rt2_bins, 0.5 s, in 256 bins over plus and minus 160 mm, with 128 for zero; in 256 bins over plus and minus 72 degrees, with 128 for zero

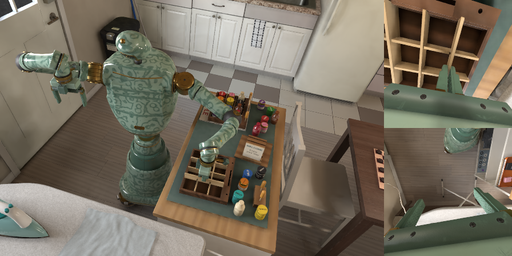R 331 -245 337, 0 0 -100, 0 100 0, 110. L 471 399 78, 2 0 -100, 99 -14 1, 4. Base. Camera 1227 354 1149, -71 -3 -70, -11 99 6

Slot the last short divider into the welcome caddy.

0 128 128 128 128 128 128 0 128 128 123 128 128 128 255 128 128 128
